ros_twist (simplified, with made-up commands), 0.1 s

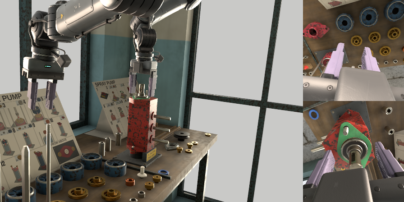R 267 -159 273, 1 1 -100, 98 22 1, 80. L 199 276 276, 5 7 -100, -7 -99 -7, 36. Base. Camera -564 612 452, 70 -69 -18, -70 -72 7

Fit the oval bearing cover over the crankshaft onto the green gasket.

right_twist: {linear: {x: -0.002, y: -0.007, z: 0.136}, angular: {x: 0.00, y: 0.00, z: 0.00}}
right_gripper: {position: 0.080}
left_twist: {linear: {x: 0.000, y: 0.000, z: 0.000}, angular: {x: 0.00, y: 0.00, z: 0.00}}
left_gripper: {position: 0.036}
cmd_vel: {linear: {x: 0.000, y: 0.000}, angular: {z: 0.00}}
